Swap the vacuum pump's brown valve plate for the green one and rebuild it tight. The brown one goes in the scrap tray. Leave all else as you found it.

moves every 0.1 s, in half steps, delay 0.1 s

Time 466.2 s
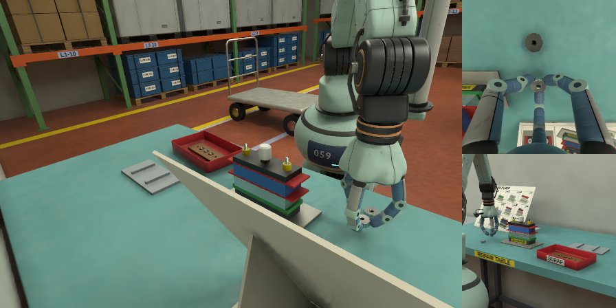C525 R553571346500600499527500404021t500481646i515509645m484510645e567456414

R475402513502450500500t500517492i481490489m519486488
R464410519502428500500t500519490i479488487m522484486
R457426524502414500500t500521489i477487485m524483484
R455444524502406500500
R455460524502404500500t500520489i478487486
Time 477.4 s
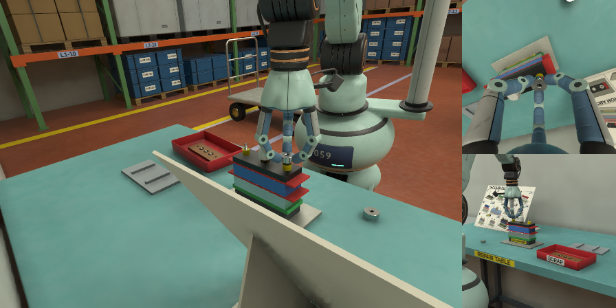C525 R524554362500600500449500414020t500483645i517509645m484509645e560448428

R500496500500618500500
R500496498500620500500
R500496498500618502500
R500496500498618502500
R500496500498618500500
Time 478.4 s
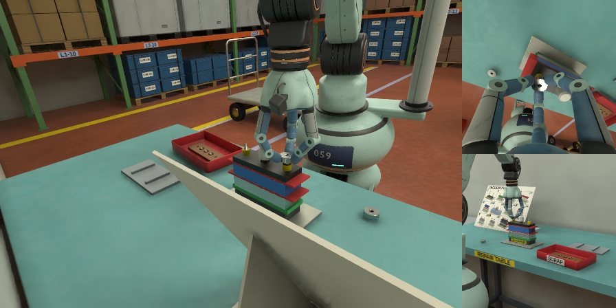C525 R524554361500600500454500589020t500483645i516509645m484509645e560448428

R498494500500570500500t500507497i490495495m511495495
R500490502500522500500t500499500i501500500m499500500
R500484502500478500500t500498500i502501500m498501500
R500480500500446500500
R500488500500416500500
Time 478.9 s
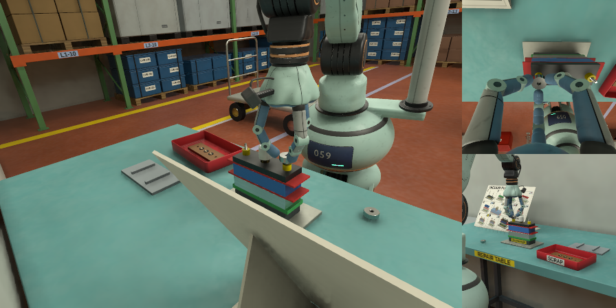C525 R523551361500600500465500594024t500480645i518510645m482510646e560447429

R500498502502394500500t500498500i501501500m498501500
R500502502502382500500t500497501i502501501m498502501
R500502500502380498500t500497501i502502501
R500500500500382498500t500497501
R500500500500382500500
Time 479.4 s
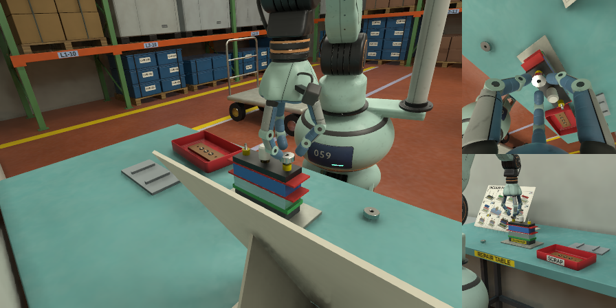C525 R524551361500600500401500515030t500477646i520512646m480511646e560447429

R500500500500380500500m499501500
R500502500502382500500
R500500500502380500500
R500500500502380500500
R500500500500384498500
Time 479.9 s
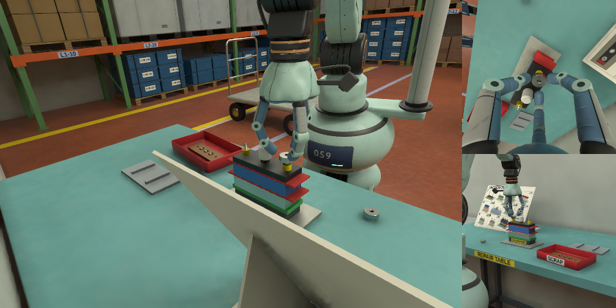C525 R523551362500600500453500412032t500476646i520512646m479512646e561447429

R500500500500382498500
R500500500502380500500
R500500500502380500500
R500500500500382500500
R500500500500382500500
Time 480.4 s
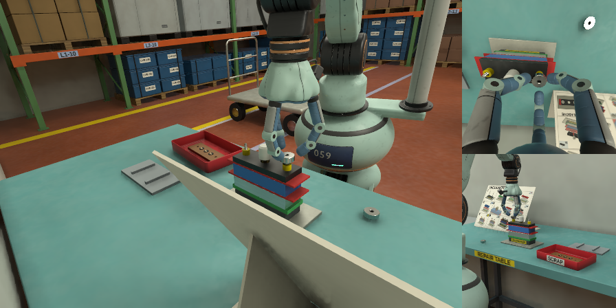C525 R523551361500600500550500413032t500476646i520512646m479512646e561447429

R500500500500382500500
R500500500502382500500
R500500500502380500500
R500500500500382500500
R500500500500382500500
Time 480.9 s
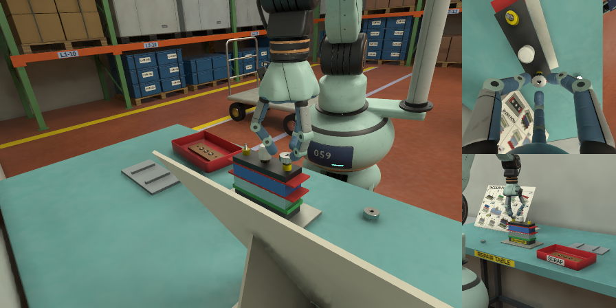C525 R523551361500600500598500518032t500476646i520512646m479512646e561447429

R500502500500386500500
R500512500500406500500t500504499i494496498m506496498
R500520500502432500500t500504500i497498500m504498500
R500514500502462500500i497498501m503498501
Rt500499501i501501501m499500501
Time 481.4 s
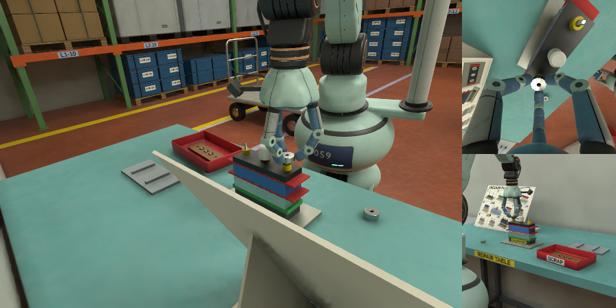C525 R523553361500600501568500573025t500479646i518510646m482511647e560448428

R500500500498498500500t500510495i486492492m514492492
Rt500522488i473484480m528484480
Rt500528482i466480472m534480472
Ri468481474m533481474
Rt500526484m532481474
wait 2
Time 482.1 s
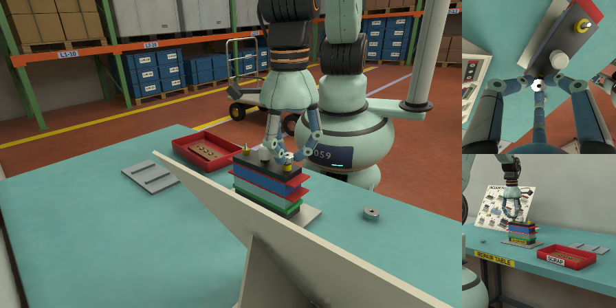C525 R523554361500600500567500574020t500482645i515510645m485510645e560448428

R500496500500550500500
R500496500500600500500
R500496500500616500500
R500496500500618500500i467484475m530478475
R500496500498620500500
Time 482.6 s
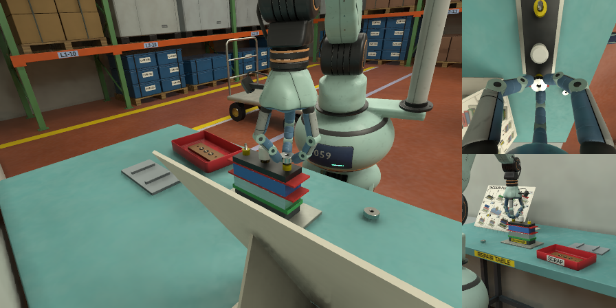C525 R524554361500600500600500502020t500482644i516507645m486512645e560448428

R500496500498620502500m529477475
R500496500500620502500
R500498500500618500500i466485474m528476474
R500498500500620500500
R500496500500618500500
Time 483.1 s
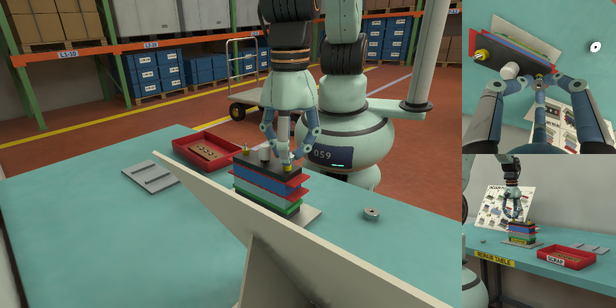C525 R524554361500600500545500411020t500482645i516507644m486511645e560448428

R498496500498620500500
R498498502498620500500i466486475m529476474
R500496502500620500500
R500496500500620500500
R498498502500620502500
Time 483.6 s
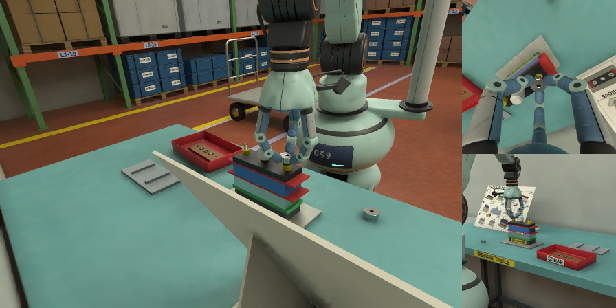C525 R524554361500600500439500421020t500481645i515508644m485510645e560448428

R498498502498618502500
R500498502498620500500
R500496502498620500500
R500498502500618500500
R500498502500618500500
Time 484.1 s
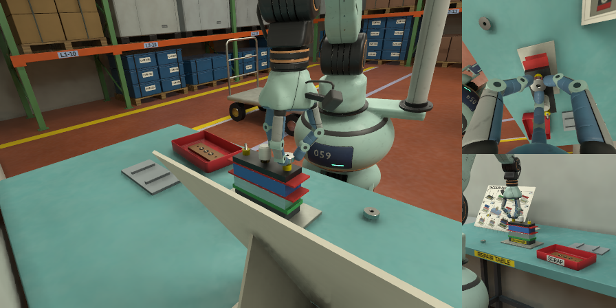C525 R523554361500600500402500520020t500481645i514509644m484510645e560448428

R500496502500618500500
R502498502500618500500
R502498502498620502500
R502496502498612502500t500520489i475488483m525482481
R502494500500570500500t500507497i491495496m509493495
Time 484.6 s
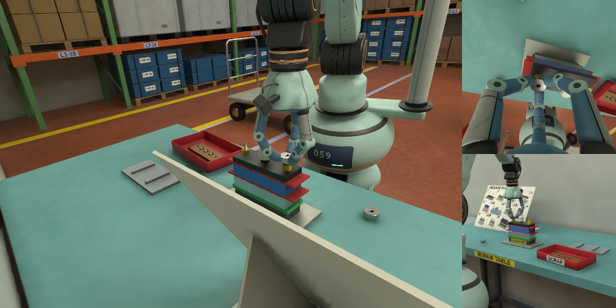C525 R523554361500600500474500596020t500481645i514509644m484510645e560448428

R502490500500520500500t500499500i501500500m499500500
R502484500500478500500t500498500i501501500m499500500
R502480500500448500500
R500488500500416500500
R500498500502392500500t500499501i503501501m498501501
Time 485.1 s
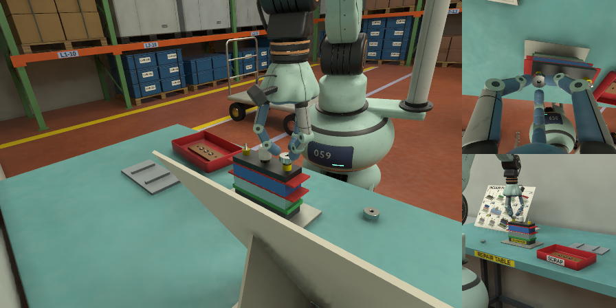C525 R524551361500600500448500586024t500479645i516510645m483510646e561447429

R500502500502384500500t500498501i504502501m497502501
R500502500500382500500t500498501i504502501
R500500502500382498500t500498501m498501500
R500500502502382498500i502501501
R500502500502382500500m499500500
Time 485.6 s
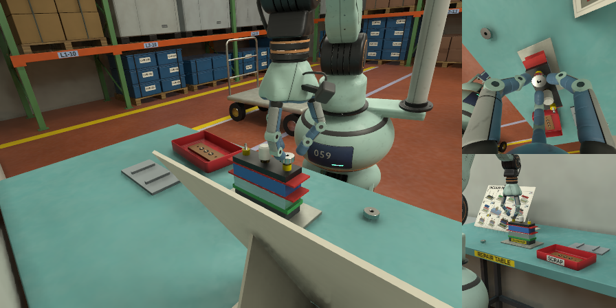C525 R524551362500600500400500492031t500477646i520512646m480512646e560447429

R500502500500382500500t500499500
R500500500500380500500
R500498500502380500500
R500500500502382500500
R500500500500382498500
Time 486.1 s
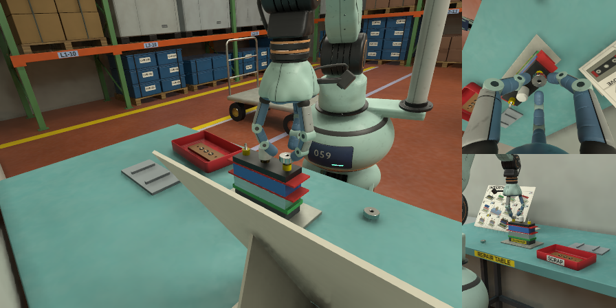C525 R524551362500600500463500407032t500476646i521512647m479512646e561447429

R500500500500380498500
R500500500502382500500
R500500500502382500500
R500500500500382500500
R500500500500384500500
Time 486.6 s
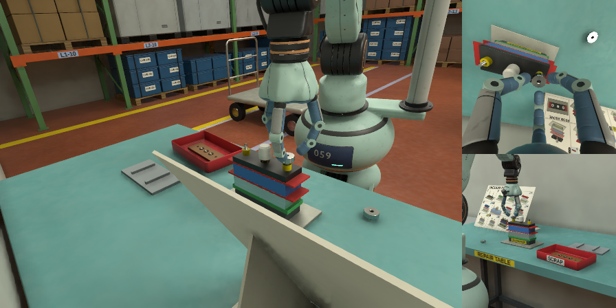C525 R524551362500600500575500434032t500476646i521512647m479512646e560447429

R500500500500380500500
R500500500500380500500
R500500500500382500500
R500500500502382500500
R500502500502386500500i499499500
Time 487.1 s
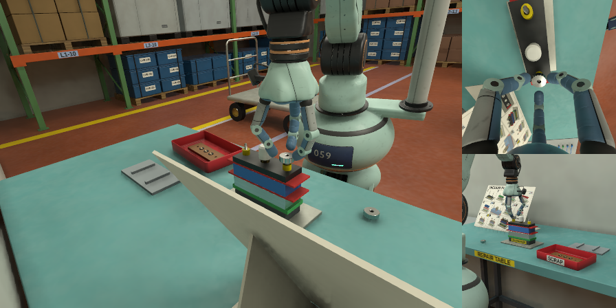C525 R524551362500600500592500539032t500476646i521512647m479512646e560447429

R500512500500406500500t500504499i494496498m506497498
R500520500500430500500t500504500i496497500m504498500
R500514500500462500500t500504500i496498500
Rt500503501i501501501m498501501
Rt500505498i491495496m508495497
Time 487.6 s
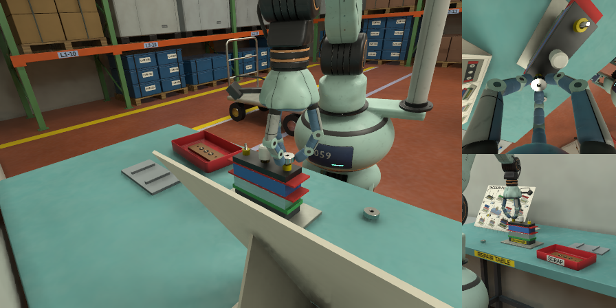C525 R524554362500600500567500574025t500480647i518510647m482511646e560448428

Rt500517491i477486485m523487486
R500500500t500526483i466480472m533481474
Rt500527482i464480470m534481472
Rt500526483i465481471
Rt500526484
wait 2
R500498500500550500500
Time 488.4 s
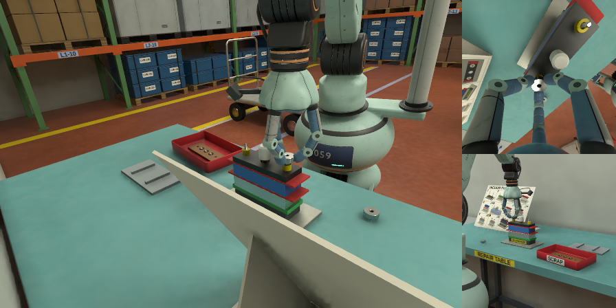C525 R523554361500600500568500574020t500483645i516508645m484509645e560448428

R500498500500598500500
R500498502498616500500
R500498502498620502500i464482471
R500498500500620502500
R502498500500616500500
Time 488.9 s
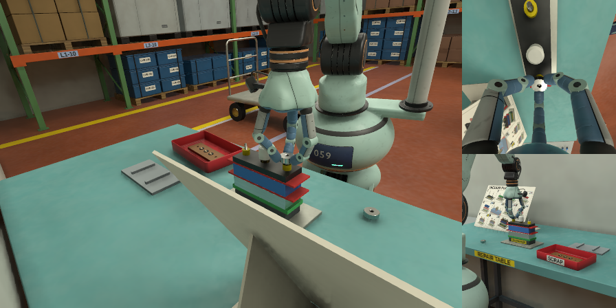C525 R523554362500600500600500490020t500483645i516508645m484509645e560448428

R500498500498618500500
R500498500498620500500
R500498500500620500500
R500498500500620500500
R500498500500620500500i464483471m534482473
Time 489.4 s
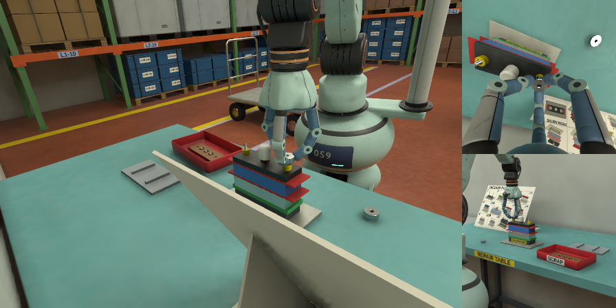C525 R524554362500600500525500403020t500483645i516508645m484509645e560448428

R500498500500620500500
R500498498500618500500
R500498498500618502500
R500498500500620502500
R500498500498620500500
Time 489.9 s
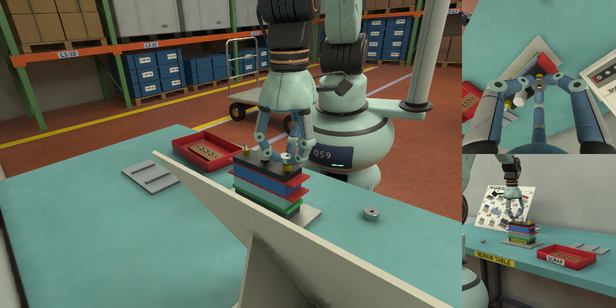C525 R524554362500600500431500428020t500483645i516508645m484509645e560448428

R498498500498618500500
R498498500500620500500
R500498500500618500500
R498498500500618502500t500525485i463484471m534482474
R498498500500620502500
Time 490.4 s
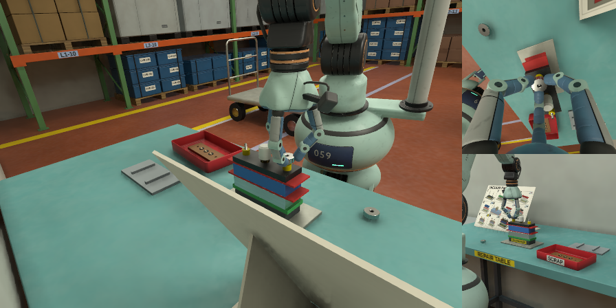C525 R524554361500600500405500531020t500483645i516508645m484509645e560448428

R498498500498618500500
R498498502498620500500
R500496502500612500500t500519489i471486480m528487482
R500494502500568500500t500507497i489495495m511495495
R500490502500522500500t500499500i501500500m499500500
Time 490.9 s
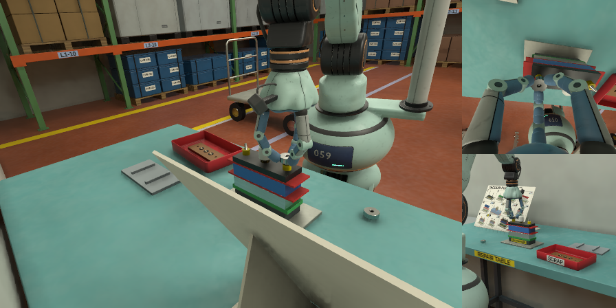C525 R523554361500600500479500598020t500483645i516509645m484509645e560448428

R500484502500478500500t500498500i502501500m498501500
R500482500500448500500
R500488500500416500500
R500498500502392500500t500498500i502502500m498501500
R500502500502384500500t500497501m498502500
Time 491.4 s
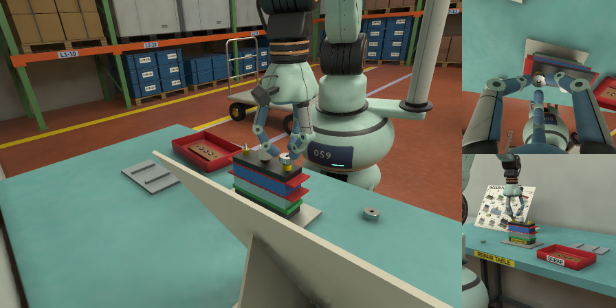C525 R523551361500600500440500580025t500480645i518510646m482510646e560447429

R500502500500382500500i502502501m498502501
R500500500500382500500t500497501
R500500502502380500500t500498501
R500500500502380498500
R500500500502382498500
